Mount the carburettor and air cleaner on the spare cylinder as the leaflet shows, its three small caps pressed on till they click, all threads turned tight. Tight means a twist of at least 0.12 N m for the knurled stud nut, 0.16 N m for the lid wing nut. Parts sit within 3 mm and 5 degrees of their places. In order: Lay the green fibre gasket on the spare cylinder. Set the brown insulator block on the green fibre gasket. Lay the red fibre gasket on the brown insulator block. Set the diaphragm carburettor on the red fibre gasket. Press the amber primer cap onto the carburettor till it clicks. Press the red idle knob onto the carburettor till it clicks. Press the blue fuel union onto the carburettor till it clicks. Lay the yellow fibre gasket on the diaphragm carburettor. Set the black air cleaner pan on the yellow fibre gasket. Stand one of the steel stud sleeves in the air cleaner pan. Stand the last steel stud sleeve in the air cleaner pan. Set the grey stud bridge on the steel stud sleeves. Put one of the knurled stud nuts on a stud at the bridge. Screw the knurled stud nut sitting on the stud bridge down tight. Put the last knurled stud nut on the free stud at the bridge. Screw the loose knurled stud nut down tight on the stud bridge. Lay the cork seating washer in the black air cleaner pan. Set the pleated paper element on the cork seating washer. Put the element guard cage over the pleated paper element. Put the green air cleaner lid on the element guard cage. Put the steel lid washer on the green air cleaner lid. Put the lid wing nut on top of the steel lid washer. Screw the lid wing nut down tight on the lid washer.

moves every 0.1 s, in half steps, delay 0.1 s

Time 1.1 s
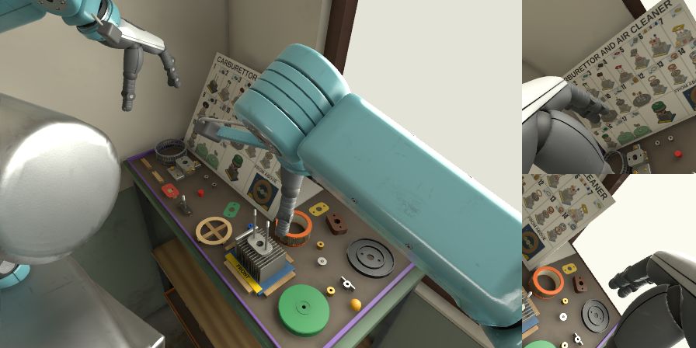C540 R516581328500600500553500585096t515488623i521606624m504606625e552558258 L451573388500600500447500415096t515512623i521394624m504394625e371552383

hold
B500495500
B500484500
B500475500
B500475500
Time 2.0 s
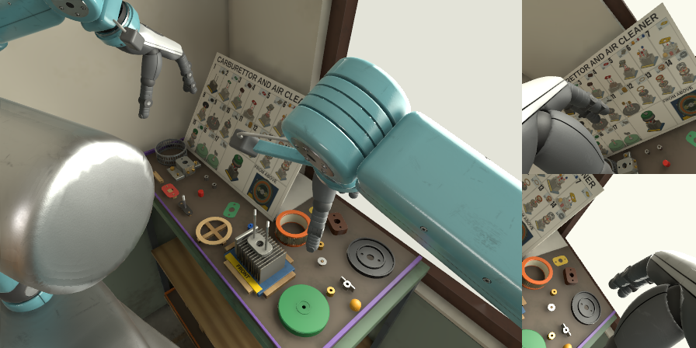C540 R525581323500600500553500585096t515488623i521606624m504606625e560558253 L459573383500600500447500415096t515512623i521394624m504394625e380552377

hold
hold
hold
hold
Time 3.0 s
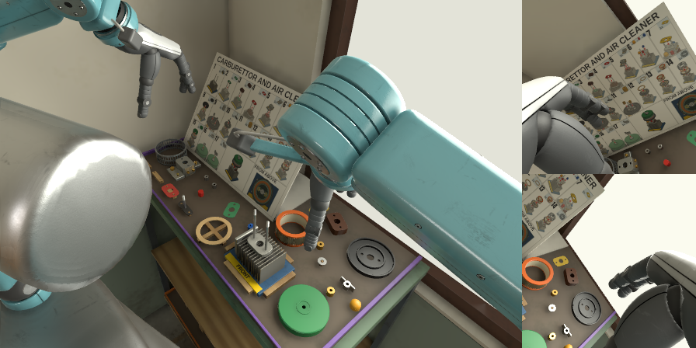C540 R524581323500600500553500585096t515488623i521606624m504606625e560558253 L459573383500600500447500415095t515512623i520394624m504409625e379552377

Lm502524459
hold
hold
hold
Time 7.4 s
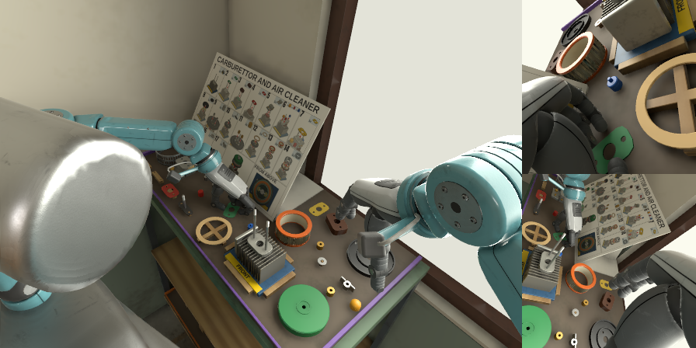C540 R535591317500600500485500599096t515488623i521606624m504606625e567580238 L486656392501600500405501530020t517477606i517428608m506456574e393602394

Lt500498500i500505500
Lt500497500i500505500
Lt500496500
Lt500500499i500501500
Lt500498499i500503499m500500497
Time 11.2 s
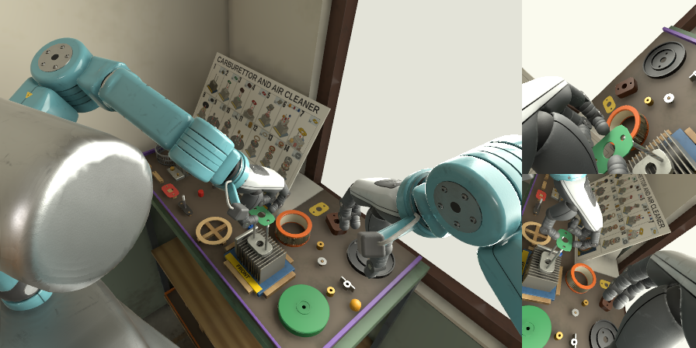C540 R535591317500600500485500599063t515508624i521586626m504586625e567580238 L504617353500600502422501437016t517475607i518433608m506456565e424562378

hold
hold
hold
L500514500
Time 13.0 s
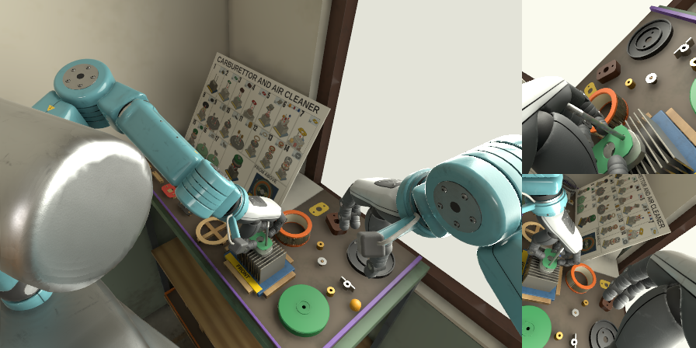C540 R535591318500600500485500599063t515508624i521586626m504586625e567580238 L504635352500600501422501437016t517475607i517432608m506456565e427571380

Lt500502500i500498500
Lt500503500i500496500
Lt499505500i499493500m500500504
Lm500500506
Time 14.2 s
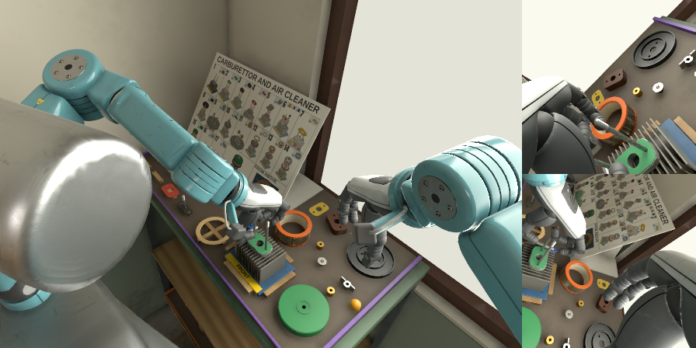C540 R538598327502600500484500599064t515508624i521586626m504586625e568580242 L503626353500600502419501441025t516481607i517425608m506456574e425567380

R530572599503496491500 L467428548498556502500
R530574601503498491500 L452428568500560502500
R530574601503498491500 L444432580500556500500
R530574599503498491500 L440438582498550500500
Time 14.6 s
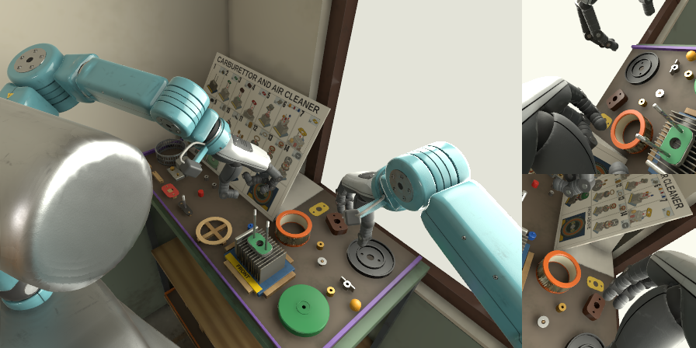C540 R545614348507600501481500598064t515508624i521586626m504586625e569581256 L495610364500600501403500477025t516481607i517425608m506456574e407567386

R530574599503498491500 L438442585498546502500
R530572599503496491500e488520579 L440446584500546502500e451518512
R529570597505496491500e482520580 L442450582500550500500e470516505
R526562585505498491500 L448456571500548500500
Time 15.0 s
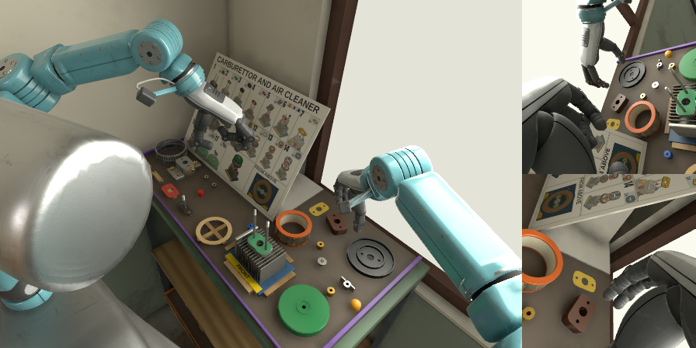C540 R551629370513599502479501598064t515508624i521586626m504586625e567586273 L482598382500600500401500512025t516481607i517425608m506456574e392573390

R521550566503498493500 L460466555500538502500
R515532542 L477480534500524502500
R507512519502500498500 L492492513502512502500
L498498502
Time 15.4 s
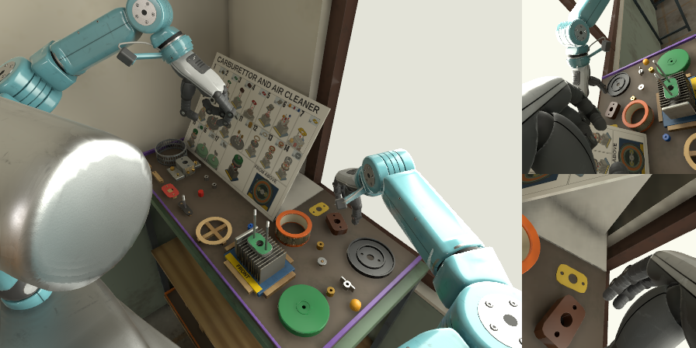C540 R555639382516599503477500597064t515508624i521586626m504586625e563590286 L475591392501600499407501536025t516481607i517425608m506456574e391575391

hold
hold
R492518499
R483534497
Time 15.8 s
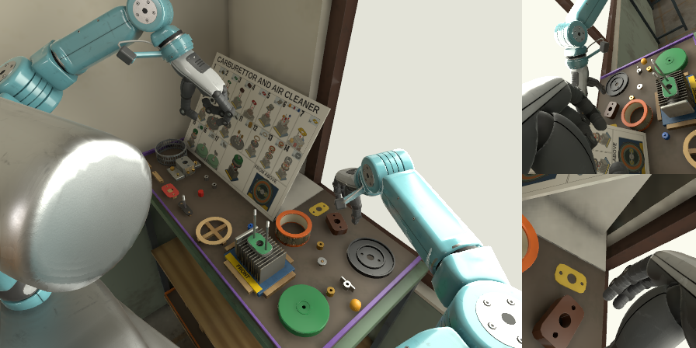C540 R555639382517598504478500597064t515508624i521586626m504586625e563590286 L475591392500600500407500536025t516481607i517425608m506456574e392575391

R479544495
R479542495
R487536496
R496526499
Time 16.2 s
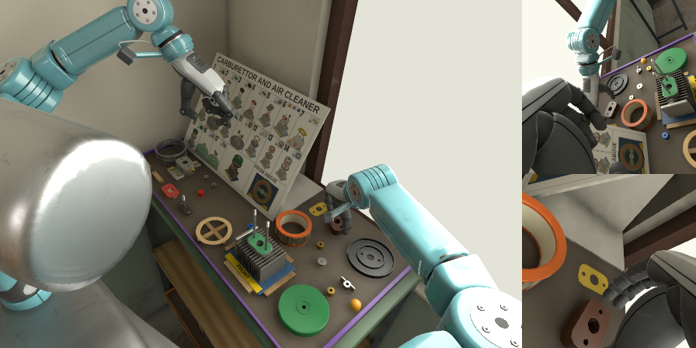C540 R550648381517598504478500597064t515508624i521586626m504586625e563594286 L475591392500600500407500536025t516481607i517425608m506456574e392575391

R500516500
Re500496500
hold
Rt500503500i500498500m500497500
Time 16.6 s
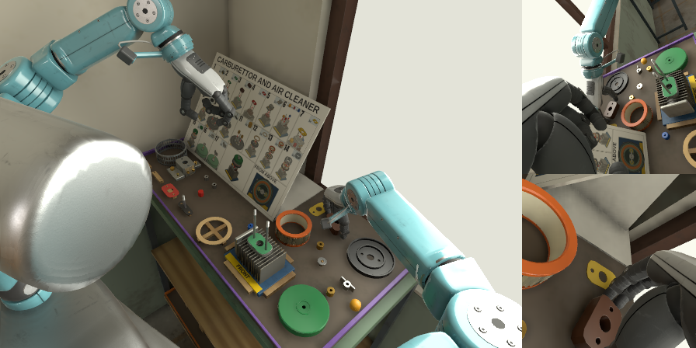C540 R550651381517598504478500597064t515508624i521586626m504586625e564595286 L475591392500600500407500536025t516481607i517425608m506456574e392575391

Rt500505500i500496500m500495500
Ri500496500m500495500
Rt500504500i500496500m500495500
Rt500504500i500495500m500495500
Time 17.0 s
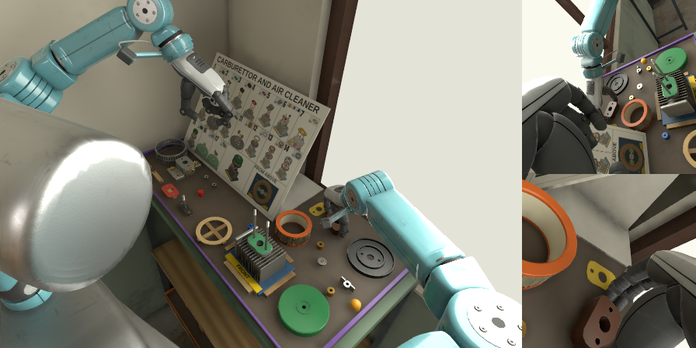C540 R550651381517598504478500597055t515512625i521582626m504582625e564595286 L475591392500600500407500536025t516481607i517425608m506456574e392575391

Rt500499500i500495500m500499500
Rt500501500i500499500
Rt500509499i500496499m500498499
Rt501517498i500492499m500495499
Rt501521497i500488499m500493499
hold
Rt501521497i499486498m500491499
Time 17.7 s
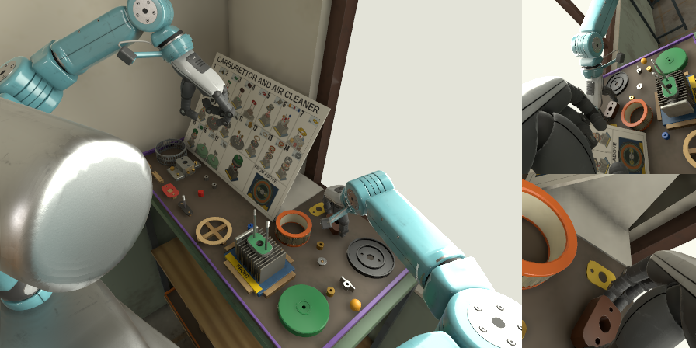C540 R550651381517598504478500597051t515514624i521579626m504580625e564595286 L475591392500600500407500536025t516481607i517425608m506456574e392575391

Rm500491498
hold
Ri500487498m500492498
R498496498 Li500501500
R491476495500494500500
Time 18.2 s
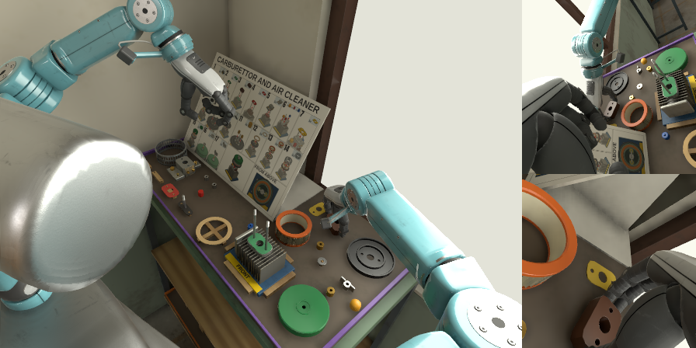C540 R550651381517598504478500597050t515513624i521579625m504579625e564595286 L475591392500600500407500536025t516481607i517425608m506456574e392575391

R480452489500486500500
R459436474500482500500
R439428463500480502500
R426426457500482502500e504460477
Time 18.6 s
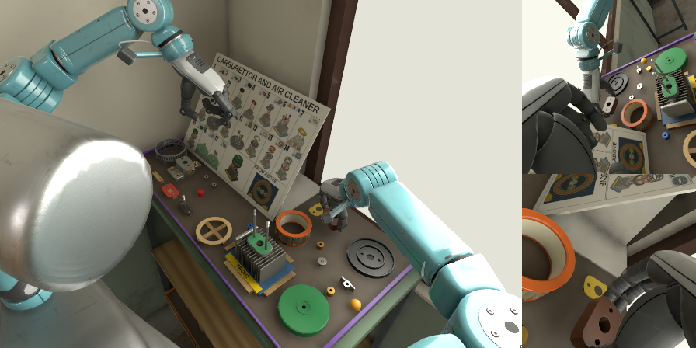C540 R545642378517598505469500595050t515513624i521579625m504579625e564591284 L475591392500600500407500536025t516481607i517426608m506456574e392575391

R422428454500486500500
R420430452498486500500
R420430452498486500500
R418430452498486500500
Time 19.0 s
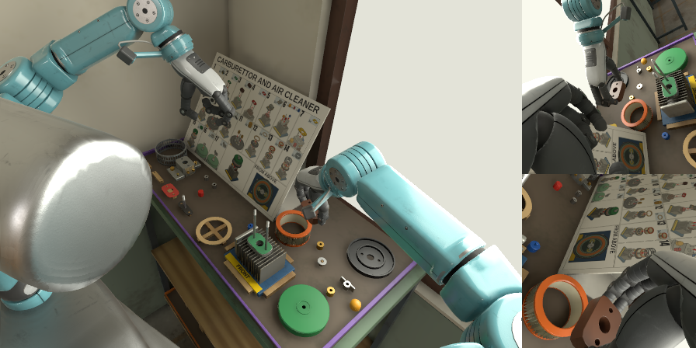C540 R529626368516598508458499591050t515513624i521579625m504579625e565583279 L475591392500600500407500536025t516481607i517426608m506456574e392575391

R418434452498486502500e489456498
R420442452500482502500
R426452455500480500500
R444480466498480500500
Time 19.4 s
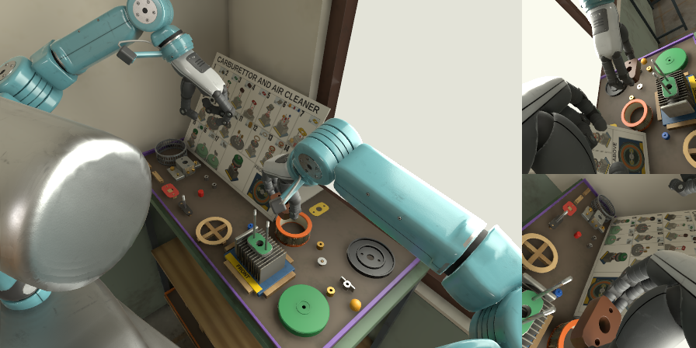C540 R512612358514598510448499585050t515513624i521579625m504579625e563575278 L475591392500600500407500536025t516481607i517426608m506456574e392575391

R465504481498480500500
R484510490500486500500
R495504497 L500500500
hold
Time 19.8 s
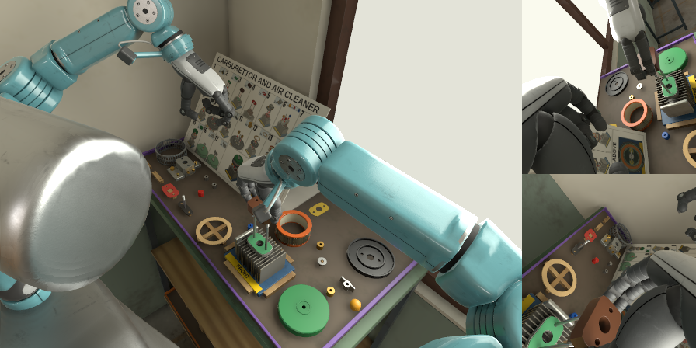C540 R503611353514598511437500578050t515513624i521579625m504579625e563574279 L475591392500600500407500536025t516481607i517426608m506456574e392575391

hold
R498502500498500502500
R498506500
R498508502
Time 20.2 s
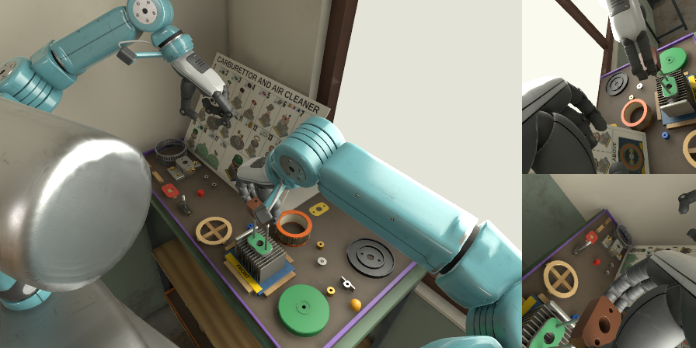C540 R503611353513599511437500577050t515513624i521579625m504579625e563575279 L475591392500600500407500536025t516481607i517426608m506456574e392575391

R500508500
R500508500
R500508500
hold
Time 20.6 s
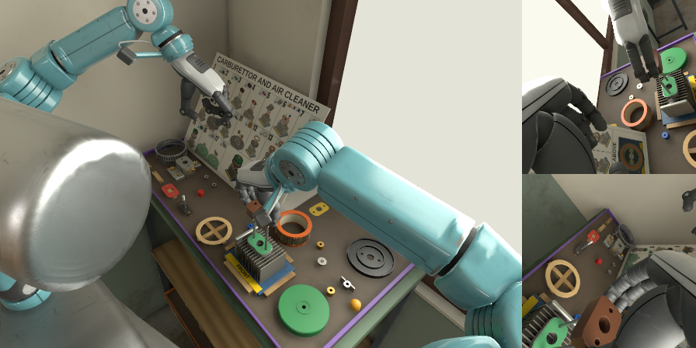C540 R503613353513599511437500578050t515513624i521579625m504579625e563575279 L475591392500600500407500536025t516481607i517426608m506456574e392575391

R500502500
hold
hold
R500512500
R500524500
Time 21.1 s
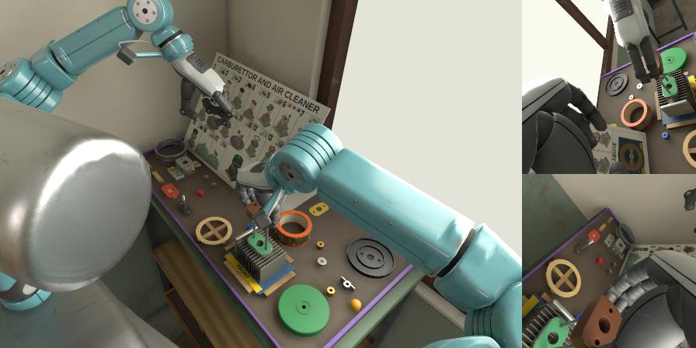C540 R503613353513599511437500578050t515513624i521579625m504579625e563576279 L475591392500600500407500536025t516481607i517426608m506456574e392575391

R500534500
R500540500
R500544500e504514499
R500544500
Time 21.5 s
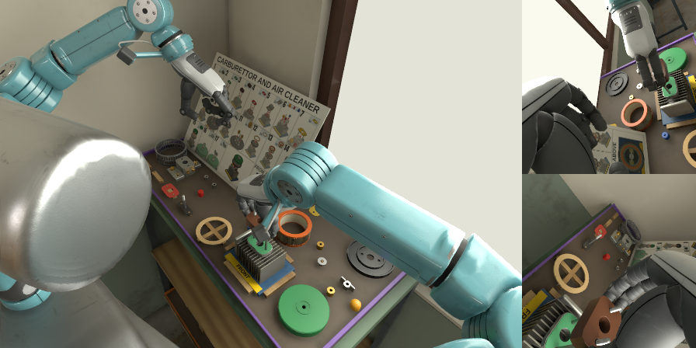C540 R503621353513599511437500578050t515513624i521579625m504579625e564579280 L475591392500600500407500536025t516481607i517426608m506456574e392575391

R500542500
R502540500
R500532500
R500524498
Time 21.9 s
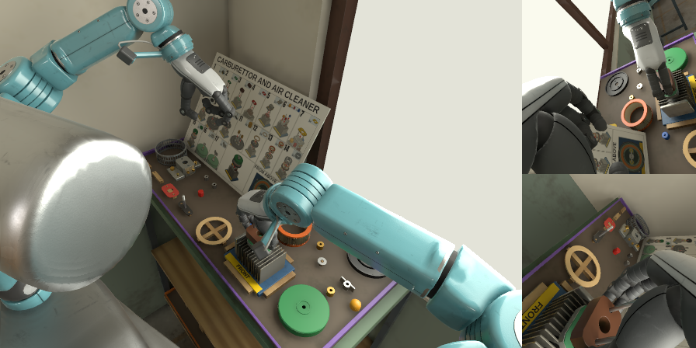C540 R503630353513599511437500578050t515513624i521579625m504579625e565583280 L475591392500600500407500536025t516481607i517426608m506456574e392575391

R500512498
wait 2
Rt501516498i499491499m500494499
Rt500505500i500497500m500498500
Rt500499500i500501500m500501500
Rt500499500i500501500m500501500
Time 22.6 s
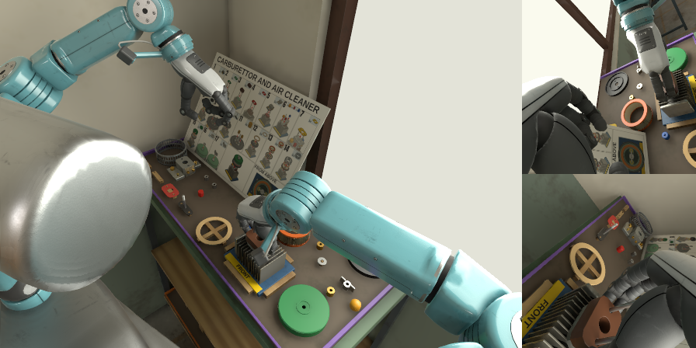C540 R503633353513599511437500577053t515512625i521580626m504580626e565585280 L475591392500600500407500536025t516481607i517426608m506456574e392575391

Rt500498500i500502500m500502500
Rt500498500i500502500m500502500
Rt500495500i500506500m500506500
Rt500496500
Rt500498500
Ri500501500m500501500
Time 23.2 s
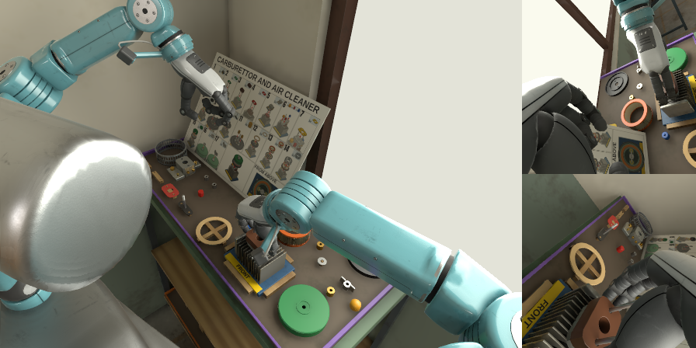C540 R503633353513599511437500577063t515507625i521585626m504585626e565585280 L475591392500600500407500536025t516481607i517426608m506456574e392575391

R500496500 L498504502500498500500
R500472500 L485522508500486500500
R500446502 L470546517500472500500
R498430500 L455570523500460500500
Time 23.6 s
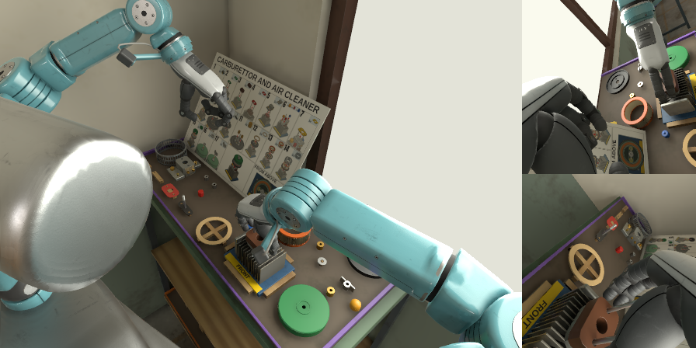C540 R503630353513599511437500578064t515507625i521586626m504586626e565584280 L474593393500600500405500532025t516481607i517426608m506456574e389576391

R502426498500502500500e493458493 L446586529500450500500e410532492
R516422485499518504500 L440594532500446500500e406530484
R531424467496532511500 L438594532500444500500
R552432445496536513500 L440596532500444500500
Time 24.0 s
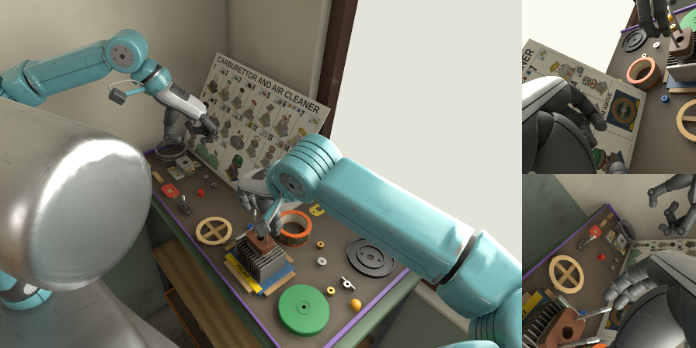C540 R504614352512599510441499581064t515507625i521586626m504586626e564575277 L462611399500600500400500498025t516481607i517426608m506456574e371583389

R568440429496532511500 L441596534500444500500
R576448419495528509500 L442592531500446500500
R578454417495524507500 L446586529500448500500
R576458417495526507500e501514403 L455570523500458500500
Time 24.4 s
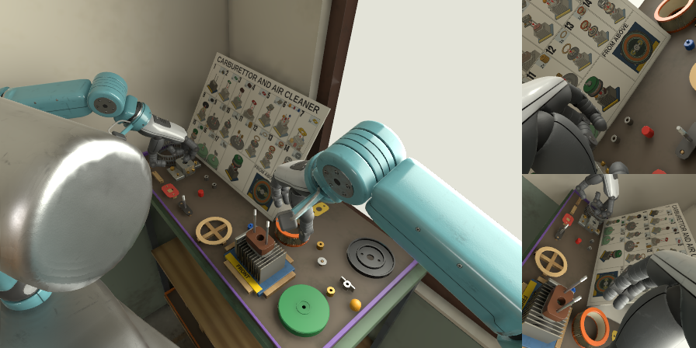C540 R517601337505600505462497593064t515507625i521586626m504586626e567575258 L449631406500600500410500457025t516481607i517426608m506456574e356591384

R573462422495528507500 L469552519500470500500
R561470436495524505500 L483528511500484500500
R545480454494518503500 L494510503
R525490476
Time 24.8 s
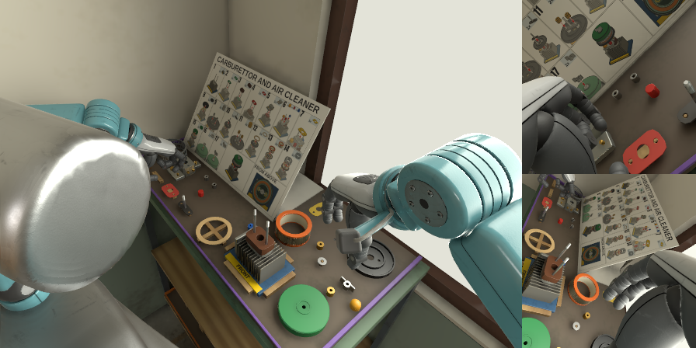C540 R532593321501600502481498598064t515507625i521586626m504586626e567579240 L442643409500600500422500437025t516481607i517426608m506456574e351595381

R509496493498502500500
hold
hold
hold
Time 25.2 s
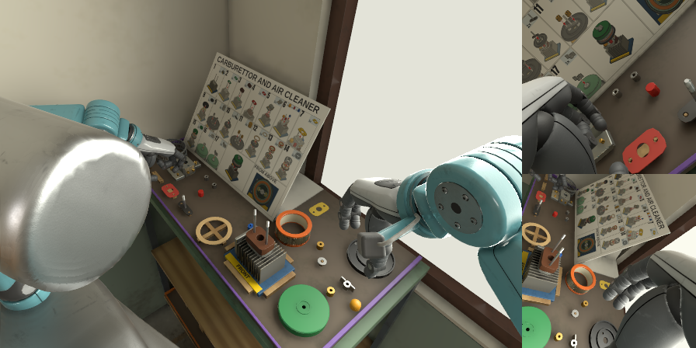C540 R535591318500600500484499599064t515507625i521586626m504586626e567580237 L442643410500600500422500437025t516481607i517426608m506456574e351595381

hold
L509526491
L517550481
L517554479
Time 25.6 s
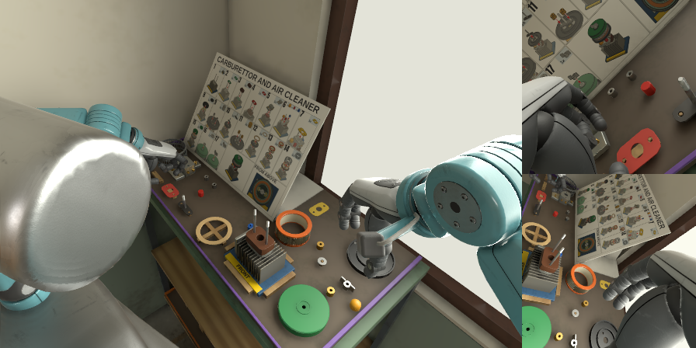C540 R535591318500600500484500599064t515507625i521586626m504586626e567579238 L443647408500600500422500437025t516481607i517426608m506456574e352595382

L512544486
L505526493
hold
hold
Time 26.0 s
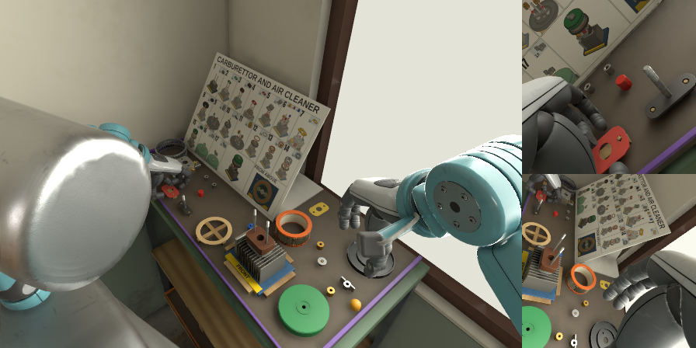C540 R535591318500600500484500599064t515507625i521586626m504586626e567579238 L446654406500600500422500437025t516481607i517426608m506456574e354599383

Lt500498500i500503500
Lt501495500i501505500
Li501505500
Li500505500
Li500505500
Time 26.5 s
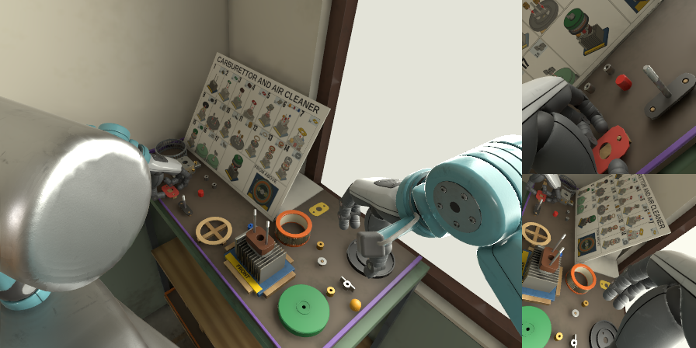C540 R535591318500600500484500599064t515507625i521586626m504586626e567579238 L445654406500600500422500437019t517477607i517430608m506456574e354599383

Lt500498500i500505500
Lt499501499i500501499
Lt500499499i501502499m500500498
Lt500498499i501503498m500500497
Lt500497499i500504498m500500497
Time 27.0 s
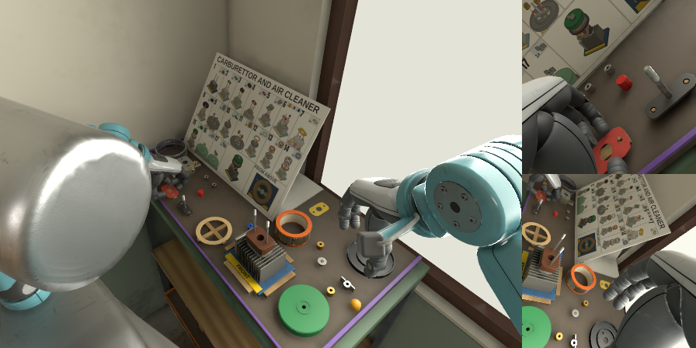C540 R535591318500600500484500599064t515507625i521586626m504586626e567579238 L445654406500600500422500437016t517476606i518434608m506456573e354599383

Li500504499m500500497
Lm500500497
Lm500500497
L500496500t500498499m500500497
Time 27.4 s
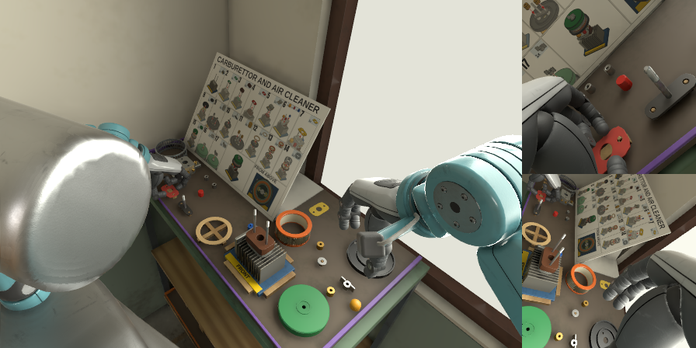C540 R535591318500600500484500599064t515507625i521586626m504586626e567579238 L445654406500600500422500437015t517475606i517433608m506456569e354599383

L500474500
L504448497m500500497e502476502
L518428485
L533418468
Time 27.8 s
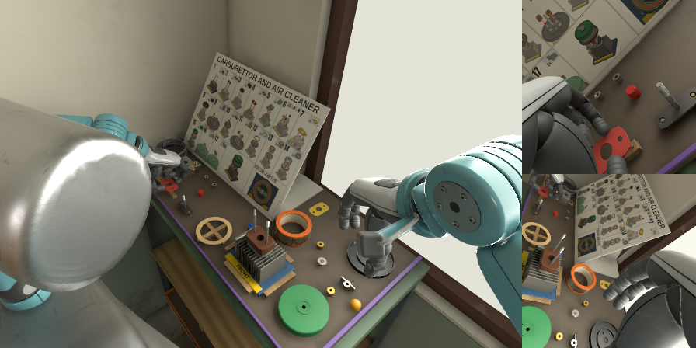C540 R535591318500600500484500599064t515507625i521586626m504586626e567580238 L446647405500600500422500437015t517475606i517433608m506456566e354596383

L553422451
L567434437
L578446429e586458529
L580454427
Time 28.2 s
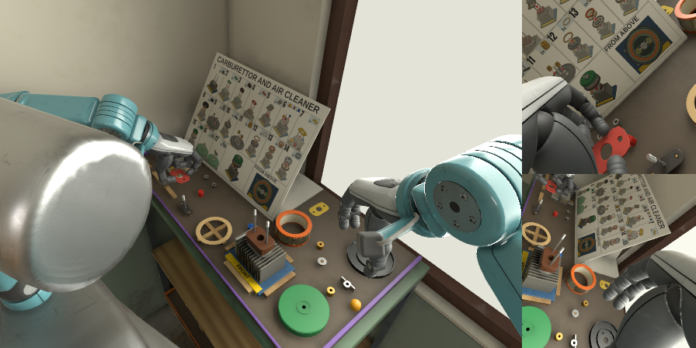C540 R535591318500600500484500599064t515507625i521586626m504586626e567580238 L458631394500600500422500437015t517475606i517433608m506456565e364590388

L581458424
L583462424
L583464424e611460499
L583464424e609454487
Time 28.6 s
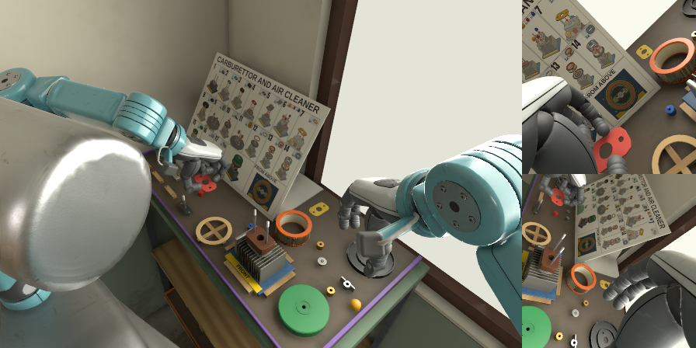C540 R535591318500600500484500599064t515507625i521586626m504586626e567579238 L476622378500600500422500437015t517475606i517434608m506456565e387581392

L581464424500502498500
L581468424
L580476427
L572488432
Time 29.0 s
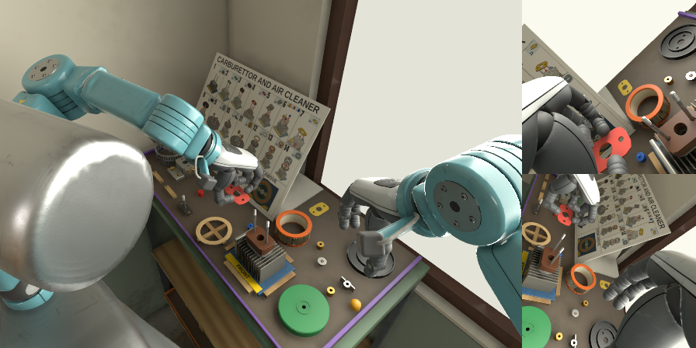C540 R535591318500600500484500599064t515507625i521586626m504586626e567580238 L494615361500600500422500438015t517475606i517434608m506456565e410572387

L553504451
L530518471e536496482
L512516488e515500492
hold
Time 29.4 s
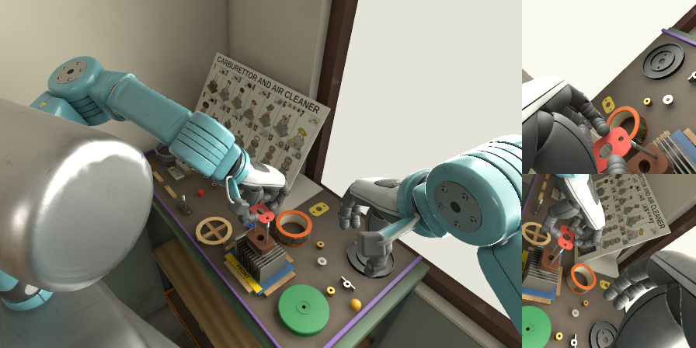C540 R535591318500600500484500599064t515507625i521586626m504586626e567580238 L504616352500600500422500438015t517475606i517434608m506456565e425570381

hold
hold
L498502500495502495500
L498502500490502489500
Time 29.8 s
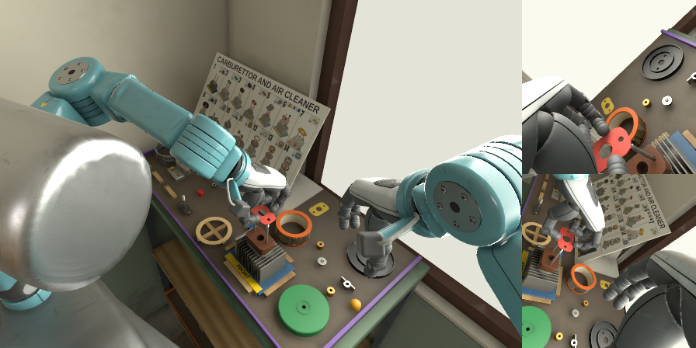C540 R535591318500600500484500599064t515507625i521586626m504586626e567580238 L504616352501600499422500438015t517475606i517434608m506456565e426570381

L496504503488500486500
L498504502490500485500
L498506500493500491500
L500508500
